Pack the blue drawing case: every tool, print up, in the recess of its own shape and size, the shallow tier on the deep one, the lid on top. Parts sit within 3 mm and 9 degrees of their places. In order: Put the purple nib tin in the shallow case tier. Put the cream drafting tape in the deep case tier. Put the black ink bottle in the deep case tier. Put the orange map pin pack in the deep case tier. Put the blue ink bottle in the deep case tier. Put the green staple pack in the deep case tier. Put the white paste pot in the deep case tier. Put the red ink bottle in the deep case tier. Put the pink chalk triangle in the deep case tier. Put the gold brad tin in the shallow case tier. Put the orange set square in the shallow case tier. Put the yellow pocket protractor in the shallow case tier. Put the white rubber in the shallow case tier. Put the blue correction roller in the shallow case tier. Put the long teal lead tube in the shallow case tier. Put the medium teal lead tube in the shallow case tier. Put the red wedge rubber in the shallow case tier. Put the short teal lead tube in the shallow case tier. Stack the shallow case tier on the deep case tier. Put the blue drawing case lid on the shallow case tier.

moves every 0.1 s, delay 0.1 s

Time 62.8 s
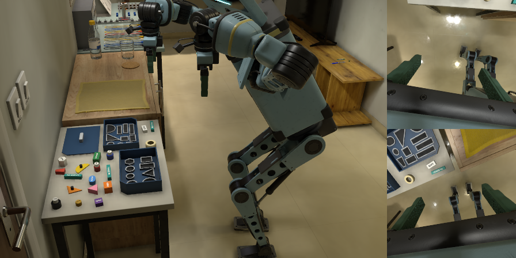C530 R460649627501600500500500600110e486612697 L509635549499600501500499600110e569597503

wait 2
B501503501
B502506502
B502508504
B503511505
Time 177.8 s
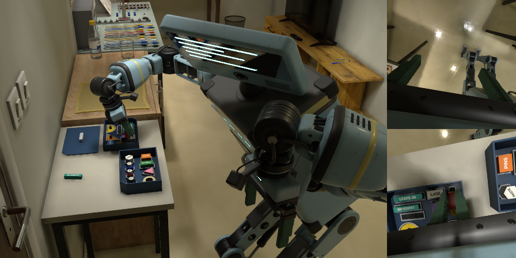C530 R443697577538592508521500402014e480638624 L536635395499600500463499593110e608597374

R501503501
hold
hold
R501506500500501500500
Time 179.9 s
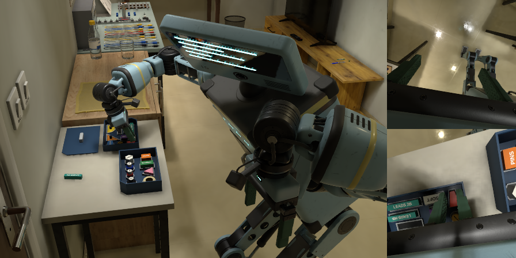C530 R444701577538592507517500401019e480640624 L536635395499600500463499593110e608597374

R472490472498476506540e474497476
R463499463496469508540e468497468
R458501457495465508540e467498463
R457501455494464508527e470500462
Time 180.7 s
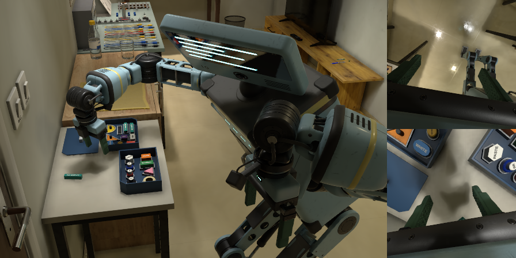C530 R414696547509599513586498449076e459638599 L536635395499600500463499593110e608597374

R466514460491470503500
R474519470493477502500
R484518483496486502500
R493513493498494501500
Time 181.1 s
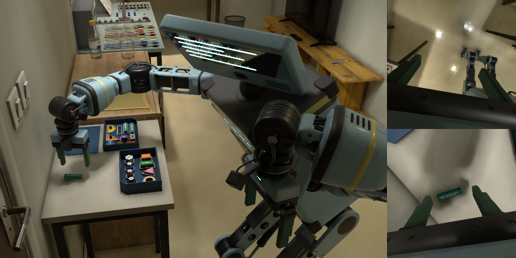C530 R400700530502600502600498491076e452641584 L536635394499600500463499593110e608597374

R498506498
hold
hold
R500501500
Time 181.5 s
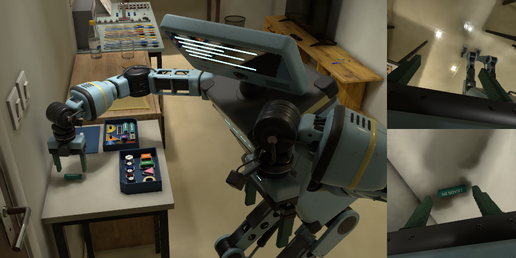C530 R398704528501600500600499497076e452643582 L536635395499600500463499593110e608597374

hold
hold
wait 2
R501506500500499500500
R501512499
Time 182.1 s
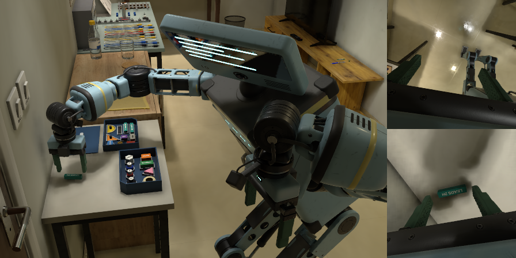C530 R398704528501600500600499497076e452643582 L536635395499600500463499593110e608597374

R501514500500499501500
R500512500
R500508500
R500504500500500500460
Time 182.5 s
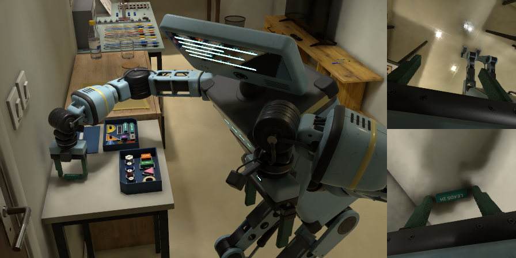C530 R398709528500600500600500498076e452645582 L536635395499600500463499593110e608597374

R500501500500500500460
R500500500500500500460
R500500500500500500460
R500498500500500500490
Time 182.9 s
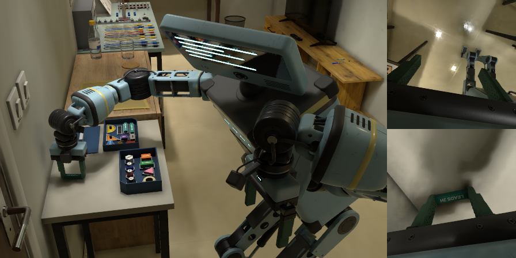C530 R398710528500600500600500498059e452646582 L536635395499600500463499593110e608597374

R500489500500500500490
R500477501500501500490
R502469508500504500500
R506467517500509500500
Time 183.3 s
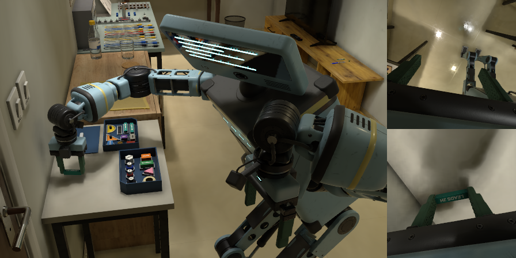C530 R398704528500600500600500497059e452644582 L536635395499600500463499593110e608597374

R512479532500516499500e510488530
R516492545500523499500e517492541
R519499554500528499500
R521500557499530499500
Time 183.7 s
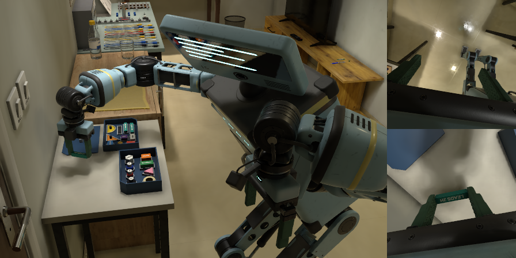C530 R404696544500600500595500470059e457639595 L536635395499600500463499593110e608597374

R521500558500530499500
R521500558500530500500
R521500559500530500500
R522500559500530499500
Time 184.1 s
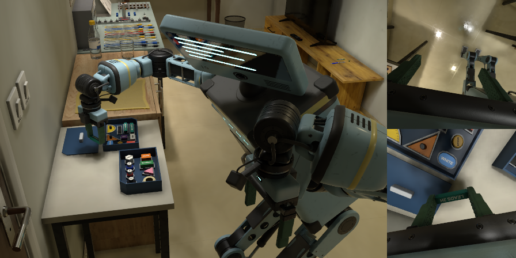C530 R413696569500600500572500431059e470639615 L536635395499600500463499593110e608597374

R521500558500530499500
R520501557500530500500
R519504552500527500500
R516507543501522499500
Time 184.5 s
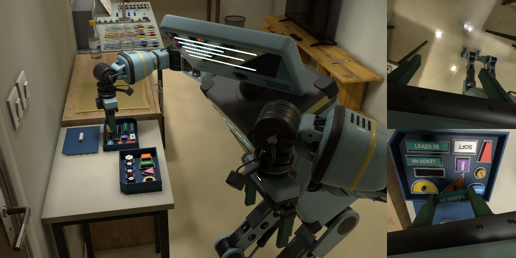C530 R422696593500600499535499406059e487638629 L536635395499600500463499593110e608597374

R510509529501515499500
R505510515500508500500
R502507506500503500500
hold
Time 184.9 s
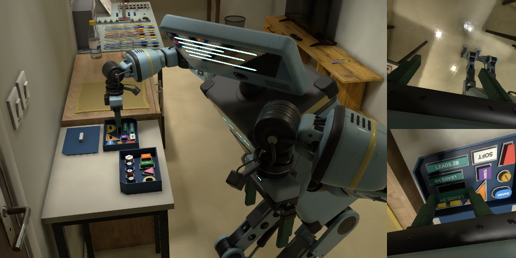C530 R427700604501600499517499401059e496637634 L536635395499600500463499593110e608597374

hold
R500500499
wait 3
R500499499
hold
hold
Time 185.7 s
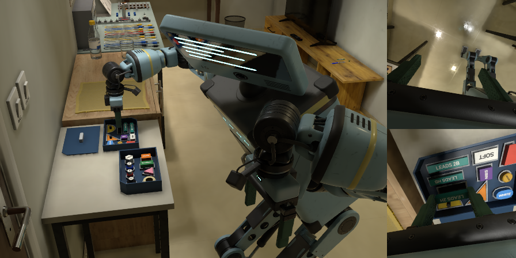C530 R427700604501600500517499401059e496637634 L536635395499600500463499593110e608597374

hold
R500507500
R500513499500501500500
R501515500
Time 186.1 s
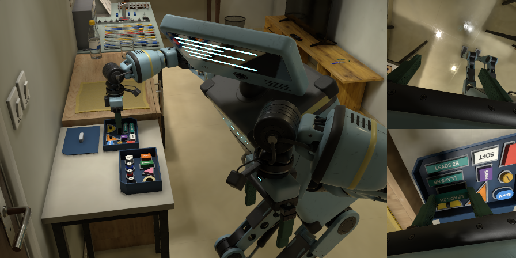C530 R427702603501600500517499401059e496637634 L536635395499600500463499593110e608597374

R500514500
R500512500
R500509500
R500505501
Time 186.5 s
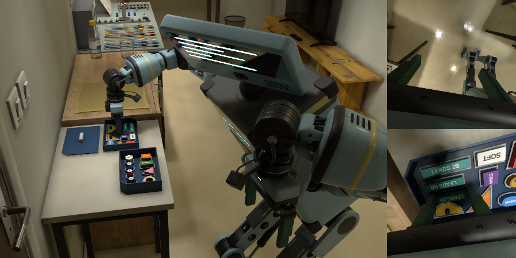C530 R427707603501600500516500401059e495638633 L536635395499600500463499593110e608597374

hold
hold
R500501500500500500510
R500501500500500500509
hold
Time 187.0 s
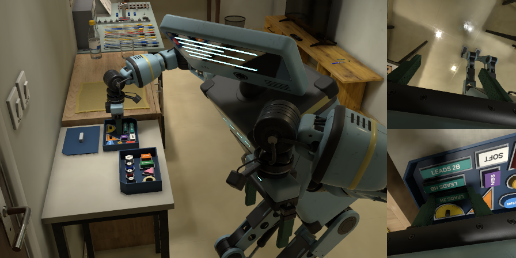C530 R427708603501600500516500401062e495638633 L536635395499600500463499593110e608597374

R500500500
R500494500
R500483500
R499473499500503500500
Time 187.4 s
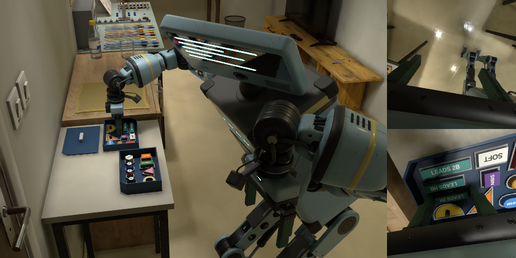C530 R427707603501600500516500401068e495638633 L536635395499600500463499593110e608597374

R498468499500508499500
R496475497500516497460
R493487494500527495460
R490497493499535494460
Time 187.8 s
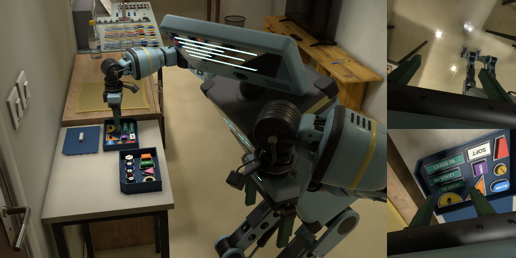C530 R426696603503600500503499400058e495637633 L536635395499600500463499593110e608597374

R489500492498539493466
R489501491497541493500
R488500490497542494500e486499492
R487500491496542495500e490499494
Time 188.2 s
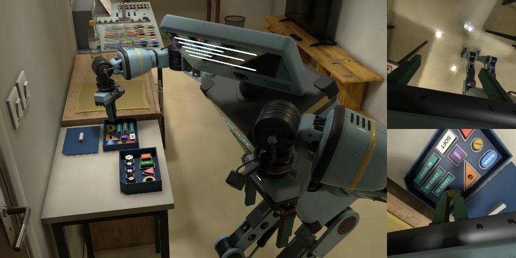C530 R421695599511599493449500414009e487638629 L536635395499600500463499593110e608597374

R486499490495542495500e492499495
R487502491495539496500
R488503492495534498500
R491507495496526499500
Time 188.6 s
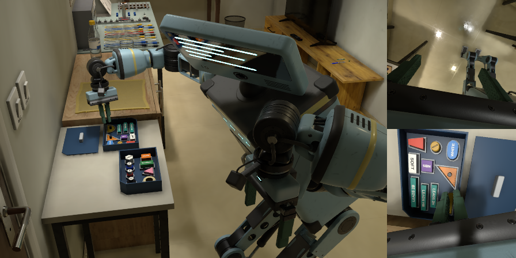C530 R415695595510598480409501458009e484638627 L536635395499600500463499593110e608597374

R495508497497515499500
R498507499499507500500
hold
R500501500500500500500
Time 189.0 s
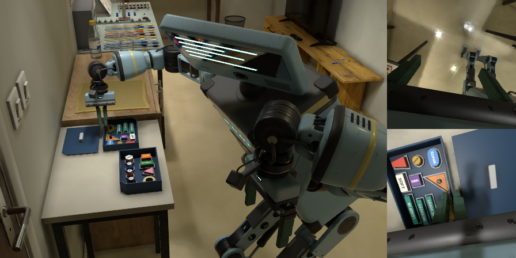C530 R413698594505597474401501484009e484639627 L536635395499600500463499593110e608597374

hold
hold
R499508499
R499516499
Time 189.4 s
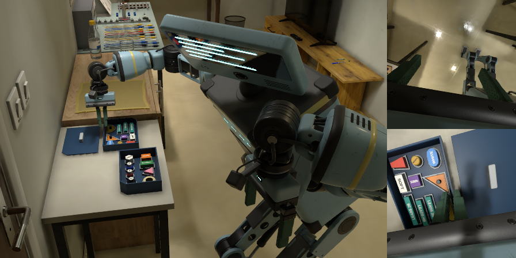C530 R413698594505597474401501484009e484639627 L536635395499600500463499593110e608597374

R500520499
R500518500
R500512500
R500505500500500500490
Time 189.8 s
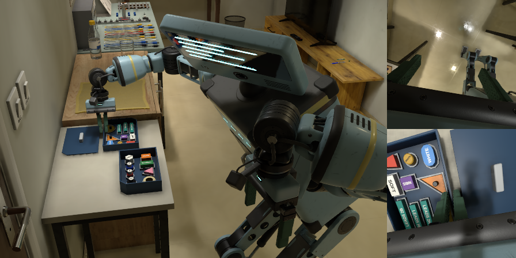C530 R413706594505597474401501484009e483640626 L536635395499600500463499593110e608597374

R500501499
hold
hold
R500499500
R500493500
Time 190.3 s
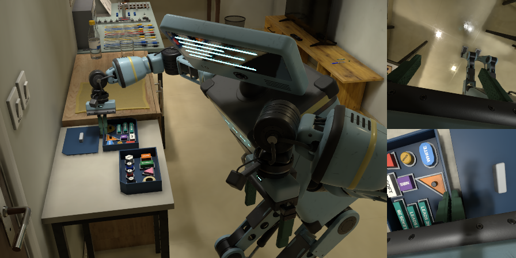C530 R413707593505596474401501484003e483641626 L536635395499600500463499593110e608597374

R500485499500499500500
R501472495500496500500
R502462489500491499500
R505461478500483499500
